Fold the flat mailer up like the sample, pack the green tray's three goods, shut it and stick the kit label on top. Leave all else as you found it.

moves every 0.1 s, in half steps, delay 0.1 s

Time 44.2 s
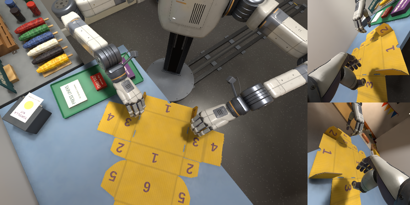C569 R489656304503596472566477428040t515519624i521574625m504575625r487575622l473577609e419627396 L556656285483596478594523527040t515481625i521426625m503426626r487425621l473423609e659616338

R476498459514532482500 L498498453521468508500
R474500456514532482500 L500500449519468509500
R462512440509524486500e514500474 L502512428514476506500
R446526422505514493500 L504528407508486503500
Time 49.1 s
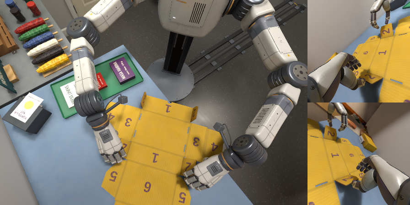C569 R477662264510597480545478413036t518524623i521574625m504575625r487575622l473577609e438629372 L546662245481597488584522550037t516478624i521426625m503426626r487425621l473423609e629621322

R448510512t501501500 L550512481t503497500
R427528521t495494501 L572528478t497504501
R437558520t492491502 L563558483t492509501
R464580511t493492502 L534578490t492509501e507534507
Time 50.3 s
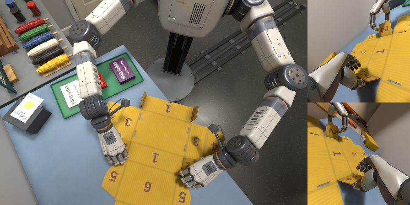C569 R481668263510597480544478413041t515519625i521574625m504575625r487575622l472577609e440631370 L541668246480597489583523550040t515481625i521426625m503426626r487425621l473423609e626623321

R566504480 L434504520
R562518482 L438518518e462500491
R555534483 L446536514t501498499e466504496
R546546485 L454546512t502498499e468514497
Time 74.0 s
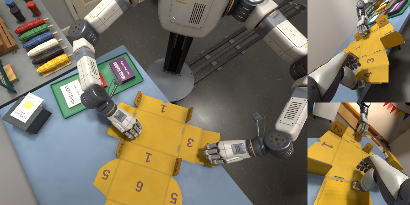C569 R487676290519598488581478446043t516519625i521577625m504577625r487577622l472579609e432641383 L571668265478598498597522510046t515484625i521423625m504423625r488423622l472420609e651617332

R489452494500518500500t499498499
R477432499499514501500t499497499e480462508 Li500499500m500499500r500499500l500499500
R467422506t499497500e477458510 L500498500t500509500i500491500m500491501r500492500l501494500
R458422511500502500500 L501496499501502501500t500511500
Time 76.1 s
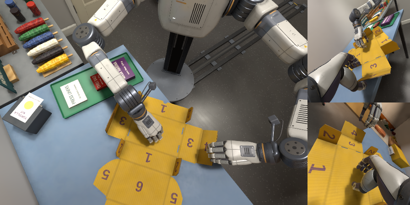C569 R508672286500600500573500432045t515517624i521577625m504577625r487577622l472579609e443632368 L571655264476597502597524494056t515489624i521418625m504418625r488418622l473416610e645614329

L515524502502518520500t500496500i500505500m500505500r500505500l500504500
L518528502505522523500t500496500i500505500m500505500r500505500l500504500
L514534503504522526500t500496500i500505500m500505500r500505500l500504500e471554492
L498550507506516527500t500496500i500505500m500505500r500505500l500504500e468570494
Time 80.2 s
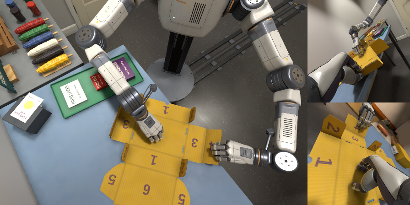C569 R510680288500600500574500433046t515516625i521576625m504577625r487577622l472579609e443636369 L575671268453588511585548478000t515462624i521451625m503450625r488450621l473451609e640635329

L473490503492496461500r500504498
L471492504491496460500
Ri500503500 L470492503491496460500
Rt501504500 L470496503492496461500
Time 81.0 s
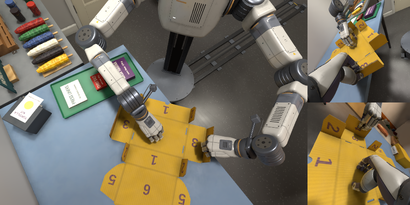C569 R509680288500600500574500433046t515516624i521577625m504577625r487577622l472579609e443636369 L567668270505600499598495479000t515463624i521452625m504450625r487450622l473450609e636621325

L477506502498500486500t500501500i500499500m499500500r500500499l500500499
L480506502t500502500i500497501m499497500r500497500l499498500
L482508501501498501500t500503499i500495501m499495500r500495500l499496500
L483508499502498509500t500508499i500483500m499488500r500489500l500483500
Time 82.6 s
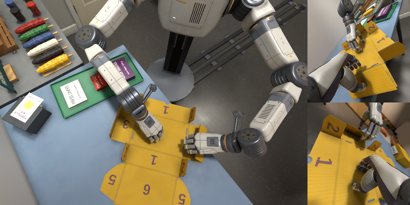C569 R509680288500600500574500433045t515516624i521577625m504575625r487577622l472579609e443636369 L552671273485599501599515493053t516491624i521423625m504423625r487423621l472420609e638628327

Rt500504500 L482524498501490510500t499493500
Rt500503500i500499500 L483524496501490507500t500494500
L486524497501490507500
L490518495500492506500t501496500
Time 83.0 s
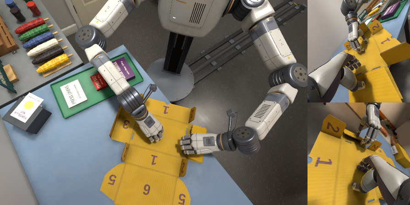C569 R510680288500600500574500433045t515516624i521576625m504576625r487577622l472579609e443636369 L549675273479598500598521500047t514485624i521423625m504423625r487423621l472420609e639632328

L496512496t501497501
Rt500504500 L499496493500494500500
Rt500505500i500498500 L498476489500486500500t500499501
L505454485500484500500t500500501
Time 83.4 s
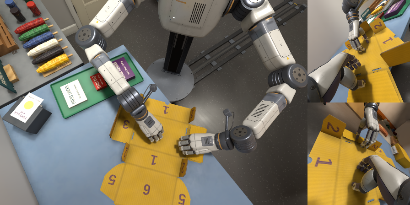C569 R510680288500600500574500433045t515516624i521576625m504576625r487577622l472579609e443636369 L548675273477597499597523505045t515483625i521423625m504423625r487423621l472420609e640631328

L518436484500486500500t500501500e521464502
L531426483t500501500e521460502
L539424483t500502499r500499500e525458507
R497524500 L506440495501490501500t500507499i500495500m500495500r500495500l500495500e513470502
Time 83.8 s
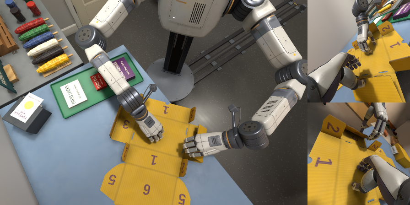C569 R510680288500600500574500433045t515516624i521577625m504576625r487577622l472579609e443636369 L552662270477597496597523513046t515484625i521423625m504423625r487423621l472420609e644624329

R497516500 L453460508501476501500e499472496
R496502496 L414482530501468501500t500503500
R495484491500498500500e499484496 L409488548500464503500
R489468470500496500500t500502500i500499500 L434496571497464506500
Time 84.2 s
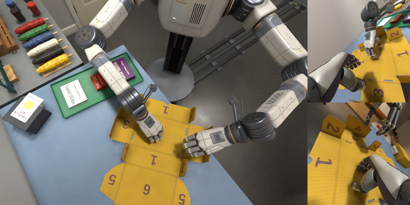C569 R509680288500600500574500433042t515519624i521576625m504576625r487577622l472579609e443635369 L543654273478597493593523528057t515490624i522418625m504418625r487418621l472416609e643618328

R484458444500494500500t500497500i500502500m500501500 L467504595495468510500
R482468435500494500500 L489514610495472510500
R486480446499494501500 L496520614498472510500
R490490468 L496526609495474510500
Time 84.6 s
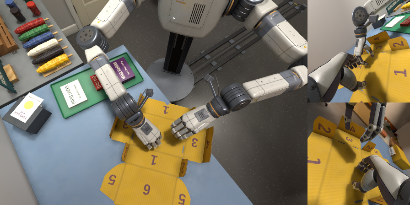C569 R507674279500600501576500436043t515518624i521576625m504577625r487577622l472579609e448632364 L536655289475596486585528545056t515489624i522418625m504418625r487418621l472416609e648616330

R494496487 L498532605494476511500
L506548589492480512500
L512564573491486514500
L515564552492492512500
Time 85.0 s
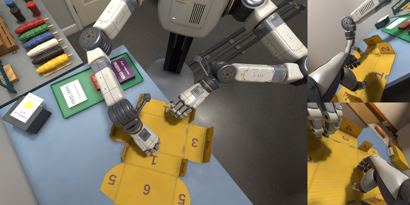C569 R505672275500600500577500437045t515517624i521577625m504577625r487577622l472579609e451631362 L536663311471593477573538557056t515489624i522418625m504418625r487418621l472415609e653630336

L510548534494496508500
L505526517496498504500
L501512507
hold
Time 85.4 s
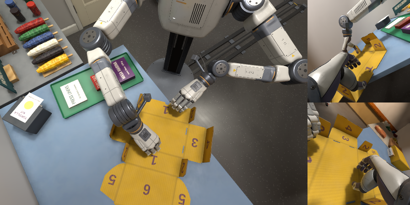C569 R505672275500600500577500437045t515517624i521577625m504577625r487577622l472579609e451631362 L538671317466590472569544558056t515489624i522418625m504418625r487418621l472415609e655637339

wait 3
R499500501
R493500501 L494502500500502500500 B500500503
R486500505500502500500 L490502501 B500500506
R478500506500504500500 L483500502500504500500 B500500509
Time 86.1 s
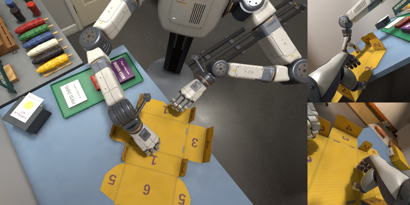C569 R505672275500600500578500437045t515517624i521577625m504577625r487577622l472579609e450631361 L538672317466590472569544557056t515489624i522418625m504418625r487418621l472415609e655637340

R473500509500506500500 L480500502500506500500 B500500511
R466500510500508500500 L476500503500506500500 B500500514
R461502514501508499500 L471500504500508500500 B500500516
R457500515500508500500 L467500506500508500500 B500500518
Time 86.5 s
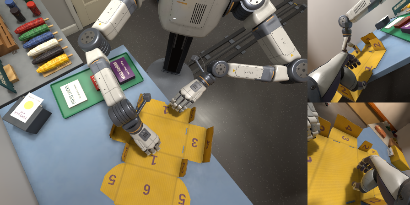C569 R505672275500600500577500436045t515517624i521577625m504577625r487577622l472579609e448631361 L538671317466590472569544557056t515489624i522418625m504418625r487418621l472415609e655638341

R453500516500508500500 L466500507500508500500e474500480 B500500520
R450500516500508500500 L464502505500508500500e473498479 B500500522
R445500517500510500500 L462500505500510500500 B500500523
R447500519500510500500 L460500507500510500500 B500500523
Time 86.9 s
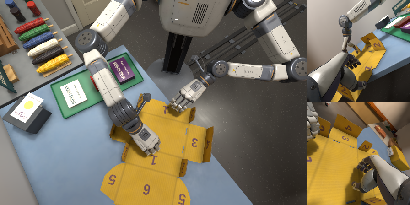C569 R505672275500600500577500437045t515517624i521577625m504577625r487577622l472579609e447631360 L538672317467590472569544558056t515489624i522418625m504418625r487418621l472415609e655638343

R444500519500510500500e459494532 L460500507500510500500 B500500523
R444502519500510500500 L460500507501510501500 B500500523
R445500517500510500500 L460500507500510500500 B500500523
R447502519500510500500 L462500505500510500500 B500500522
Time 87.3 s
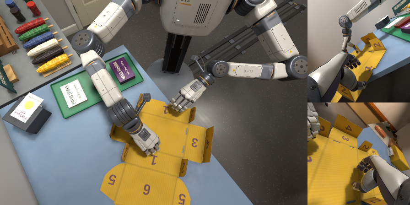C569 R505672275500600500577500437045t515517624i521577625m504577625r487577622l472579609e443631358 L538671317466590472569544558056t515489624i522418625m504418625r487418621l472415609e655639345

R451500518500508500500 L463500507500510500500 B500500521
R454500515500508500500 L467500506500508500500 B500500519
R458500514501508499500 L470500506499508501500 B500500518
R464500511501506499500 L473500503499506501500 B500500515
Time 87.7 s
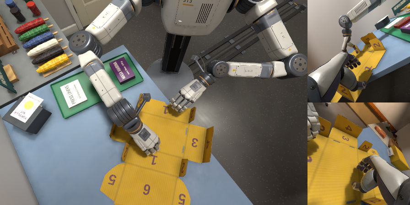C569 R505672275500600500577500436045t515517624i521577625m504577625r487577622l472579609e441631357 L538671317466590472569544557056t515489624i522418625m504418625r487418621l472415609e655640349

R468500510500506500500 L477500502500506500500 B500500513
R476500509 L481500503e486494488 B500500510
R481500506500504500500 L489500502500504500500 B500500508
R490500504 L493500501 B500500505
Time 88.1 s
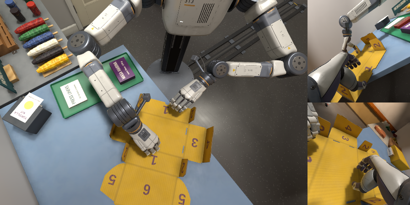C569 R505672275500600500577500436045t515517624i521577625m504577625r487577622l472579609e440631357 L538672317466590472569544557056t515489624i522418625m504418625r487418621l472415609e654640350

R496500501
hold
L499500501
hold
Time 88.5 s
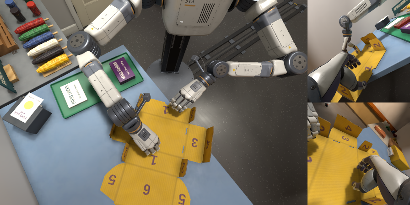C569 R505672275500600500577500436045t515517624i521577625m504577625r487577622l472579609e440631357 L538671317466590472569544557056t515489624i522418625m504418625r487418621l472415609e654639350

R500500500
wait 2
R503516500 L503520500
R504530499500498500500 L504538499500498500500
R504544499 L506546497499498501500
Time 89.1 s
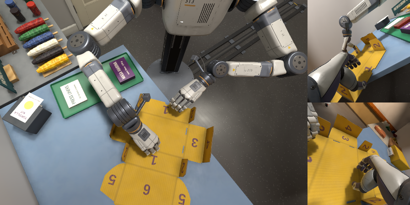C569 R505674275500600500577500436045t515517624i521577625m504577625r487577622l472579609e440632357 L538674318466590472569544557056t515489624i522418625m504418625r487418621l472415609e655642351

R503544500 L502538496
R501536501 L500528492497500503500
R500524500 L496518484497500503500
R499522501 L493510471498500504500
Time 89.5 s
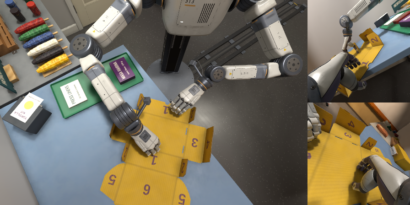C569 R506680275500600500578499437045t515517624i521577625m504577625r487577622l472579609e441634357 L538681316465589470568546557056t515489624i522418625m504418625r487418621l472415609e655647353

L489504458
L490488466501500499500
Rt501501501 L492470480502500496500e491460476
Ri501500501 L494458484505498493500t499496500
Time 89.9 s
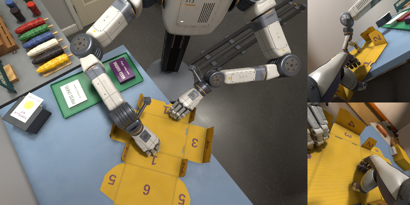C569 R506680275500600500578500437045t515517624i520577625m504577625r487577622l472579609e441635357 L537680311465589471568546557060t516493624i522418625m504418625r487418621l472415609e653644351

L492456480508496490500t499494500
L490456471512494486500t499492500
L489460464513492485500t498490500
L486464458515490484500t498489500
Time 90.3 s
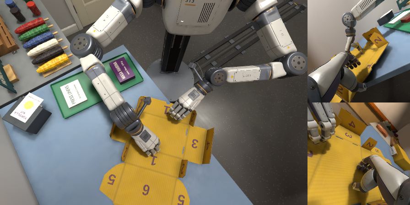C569 R506680275500600499577499437045t514517624i521577626m504577625r487577622l472579609e441634357 L536672307472593475569538562062t516495624i522418625m504418625r487418621l472415609e648632344

Rt502500501 L485472454517490480500t498490500i499497500m500498500r500497500l500498500
L482480451519490477500t498490500
Rt502499500 L482490451524490476500t498494500i500495500m500495500r500495500l500496500
Ri501499499 L484500455527492473500
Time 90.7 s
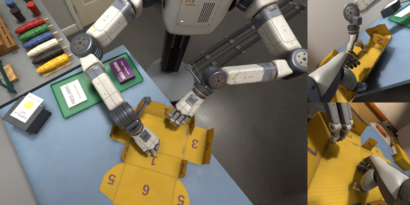C569 R506680275500600499578500437044t514518625i521577626m504577625r487577622l472579609e441634357 L534667300486598485568521570060t515491624i521416625m504416625r487415621l472413609e638621338

L483508461528494472500t499499500i500495500m500494500r500495500l501497499
Rt503499500 L484514471528496474500t499501500i500495500m500495500r500495500l500496499
L487520480527498476500t499501500l500496498
Ri499500500 L489524485524500478500t499503501i500495500m500495500r500495500l499493498
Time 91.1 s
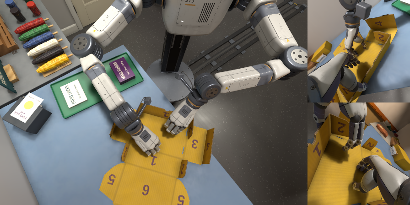C569 R506680275500600500578500437044t514518624i522577625m504577625r487577622l472579609e441634357 L532669295503600504567495574071t515496624i521410625m504410625r487409622l473411609e625616334

L492528488519500480500t499502501l499494498e448492493
Rt503498501 L493532490516500485500t500502501i500496500m500496500r500496500l499494498
Rt504498501 L495536491513500488500t500500501i500497500m500497500r500497500
L497542494510502491500l500498499
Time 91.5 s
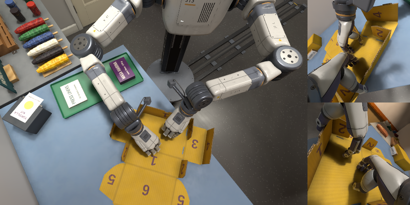C569 R506680275500600500578500437044t514518624i521577625m504577625r487577622l472579609e441634357 L531673294514598516565479573083t514503624i521406625m504406625r487405622l472404607e617615333

Ri499500501 L499544496507502493500
R499512501 L499532496504500496500t499496501
R499502501t504497501 L500526497t499495501
R497488497 Lt499494501m501498500
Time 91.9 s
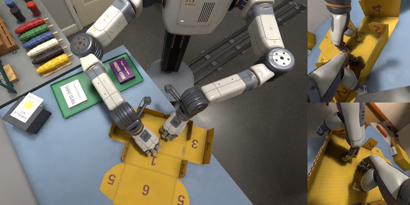C569 R506680275500600500578500437046t517516625i520577626m504577625r487577622l472579609e441634357 L530677293517597519565474572086t515506624i521405625m503405625r487403622l472404607e614618333

R495468494t499505500i501494500m500496501r500495500l500494500 Lt500493501i500498500
R479436495500494500500t498506500i501493500 Lt500493501m501497500
R462416497500486500500t497506499i501493499m500495500r500494500l500494500 Lt500493501i500497500m501496501
R444410489500480500500t498506500m500494500r500495500l500496500 Li500496500
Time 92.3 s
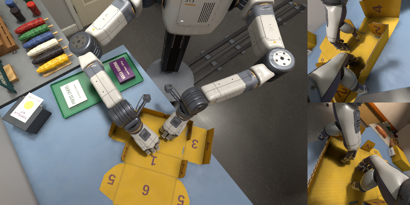C569 R503671276500600500579500439038t516520625i521571626m504574626r487573622l472574609e439630357 L530677293517597519565475572083t515504624i521406626m504405625r487403622l472404607e614618333

R434424481503474500500t499507498i500495499m500498499 Lt499494501
R431448468503468500500t501520495i499489498m500495499
R431468457503462497500t500506499i500498500m500498500 Li500495499m500496500
R443494452507464493500t501512497i500495499m500495499 Li500494499m500495500
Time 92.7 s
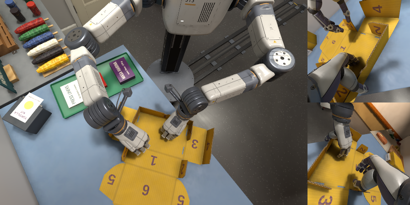C569 R491656272500600500589500455018t515533622i521563624m504569625r488569622l472571609e442625353 L530677293517597518565475572082t515502624i521406626m504405625r487403622l472404607e614618333

R454508453512468492500t499491503i500506502m500500501
R471516462510476493500i500505501 Lt500496501
R481512474506486495500 Li501494498
R489510485503494497500 Li501493498m500495500
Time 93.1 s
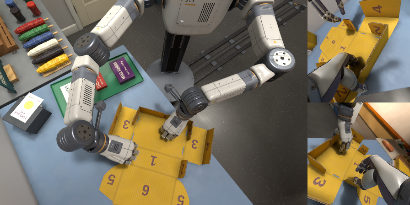C569 R484656265505600506597497474024t515528624i521567625m504568626r487569622l472571609e455621343 L530677293516597518565475572082t515502625i521405626m504404625r487403622l472404607e614618333

hold
Lm500495501
L501524499t500497500
Lm500495501
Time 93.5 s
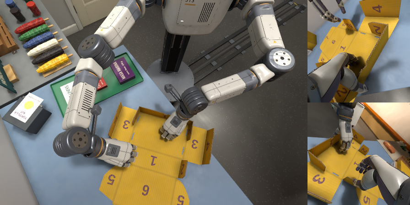C569 R483657264505600507597496476027t515526625i521568625m504568626r487569622l472571609e456620342 L530677293517597518565475572082t515501624i521404625m504404625r487403622l472404606e614618333

Li500494499m500494501
hold
R498508491
R496510490 Lt499499501
Li500495499m500493501
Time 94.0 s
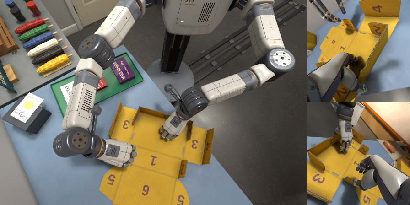C569 R483657264505600507597496475027t515526625i521568625m504568626r487569622l472571609e457620342 L530677293517597518565475572083t515501624i521403625m504405625r487403622l472404606e614618333

hold
Lt499498500i500496499
hold
Lt500497500i500499500
R497514494 Lm500492500
R496526493501504499500t500502500i500499500m500498500r500498500l500499500 Li500499500
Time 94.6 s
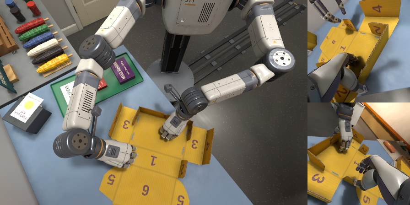C569 R482657264505600507597496476027t515526625i521568625m504568626r487569622l472571609e457620342 L530677293517597518565475572085t515503624i521401625m504405625r487403622l472404606e614618333

R496542493t500507500i500495500m500494500r500494500l500495500 Li500499500
R495552494 Li500501500m500491500
R497552494t500506500i500495500m500494500r500494500l500495500
R499544496t500506500i500495500m500494500r500494500l500495500
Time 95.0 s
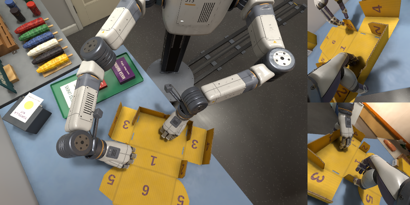C569 R482665263506600507596496474017t515532625i521564625m504563626r487564622l472567609e458624342 L530677293517597518565475572084t515502624i521401625m504405625r487403622l472404606e614618333

R499530496t500505500i500495500m500494500r500494500 Li500502501m500490501
R499516496t500506500i500495500m500494500r500494500l500495500
R499508496t500506500i500494500m500494500r500494499l500496500
R499506496501500501500t500506500i500494500m500494500r500494499l500496500 Li500503500m500489500
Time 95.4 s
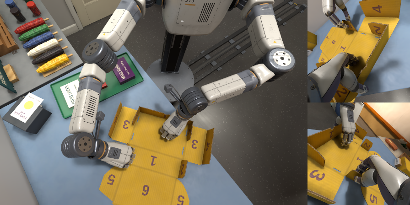C569 R482669263506600507596496474006t515537625i521559626m504556626r487558622l472562609e458626342 L530677293516597518565475572084t515503624i521402625m504405626r487403622l472404606e614618333

Rt500502499i500494499r500495500l500495500 Li500503500
Rt501504499i500498500m500498499r500499500l500492500 Lt499498501m500488500
Rt501512496i500497499m500497498r500499499l500492500 Li500502500m500488500
Rt502520493i500495497m500496497r500498499
